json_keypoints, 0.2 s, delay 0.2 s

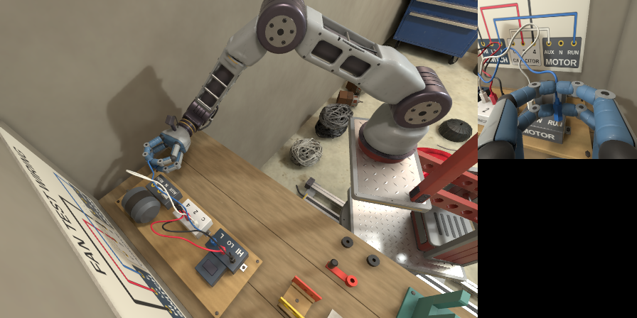R 977 301 115, 27 96 -4, 96 -27 2, 0, tips 19 -8 132, 18 5 132, -18 13 130, -18 -12 129. Base. Camera 614 605 655, 18 -57 -80, -97 -24 -5
{"arm": {"points": [944.8, 185.5, 120.3, 967.8, 303.6, 114.8, 987.1, 298.2, 115.3], "thumb": [18.9, -7.6, 131.5], "index": [18.4, 5.5, 131.8], "middle": [-18.4, 12.6, 129.6], "ring": [-18.4, -11.6, 129.2]}, "base": [0.0, 0.0, 0.000]}

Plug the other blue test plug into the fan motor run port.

{"arm": {"points": [955.5, 222.6, 97.2, 980.1, 339.8, 109.8, 999.3, 334.1, 108.9], "thumb": [18.8, 0.6, 126.6], "index": [18.4, -6.5, 124.8], "middle": [-18.4, 4.5, 125.6], "ring": [-18.4, -4.4, 126.0]}, "base": [-0.2, 0.1, 0.000]}
